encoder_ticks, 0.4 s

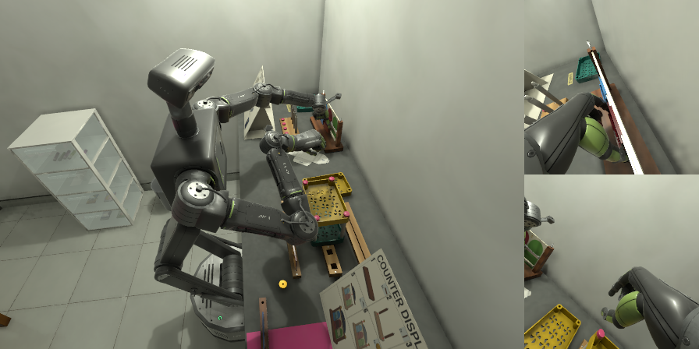R joints 61 6 -70 121 -1 -99 63, 457 91 286, 52 14 -84, 81 23 54, 13, tips 15 27 125, 15 67 126, 7 43 74, -10 40 66, -21 39 59. L joints 78 46 -99 44 58 -59 115, 630 561 86, 36 -6 -93, 4 -100 7, 57, tips 15 3 125, 15 -94 126, 7 -45 63, -10 -43 56, -22 -41 51. Torso joints 454. Base. Camera 230 -675 925, 0 72 -69, 99 -8 -8
2738,2118,1255,3426,2038,924,2763,13,15,27,125,15,67,126,7,43,74,-10,40,66,-21,39,59,2939,2569,916,2547,2704,1380,3352,57,15,3,125,15,-94,126,7,-45,63,-10,-43,56,-22,-41,51,454,0,0,2048

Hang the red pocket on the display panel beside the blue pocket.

2738,2118,1255,3427,2038,924,2763,12,15,27,125,15,67,126,7,43,73,-10,40,65,-20,39,59,2962,2647,913,2685,2673,1337,3402,57,15,3,125,16,-93,126,7,-45,63,-10,-43,56,-21,-41,52,454,0,0,2048
